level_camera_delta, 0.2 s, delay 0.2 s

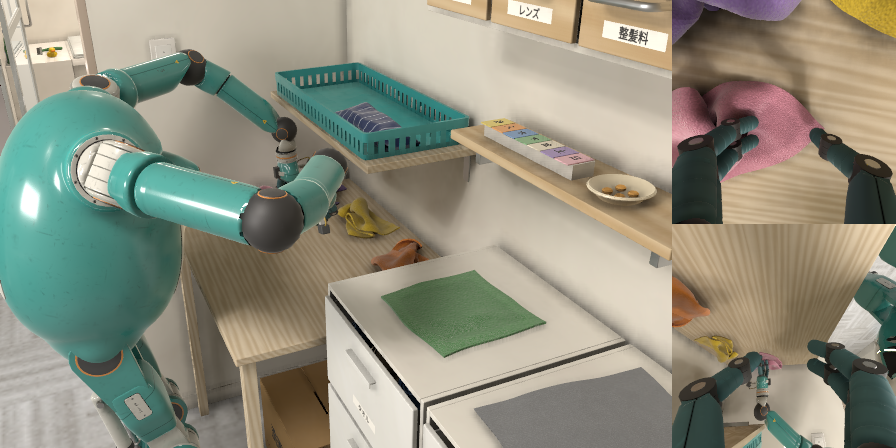R -85 654 1360, -25 77 58, -92 -1 -38, 51, tips 0 -34 146, 12 34 147, -12 34 147. L -148 838 1854, 4 100 2, 46 0 -89, 56, tips 0 37 146, 12 -36 147, -12 -36 147. Base. Camera 868, -1 43 90, 100 3 0

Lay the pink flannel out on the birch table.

R500500500500500500499t500500500i500500500m500500500 L500512499500500501501t500500500i500500500m500500500 B500500500
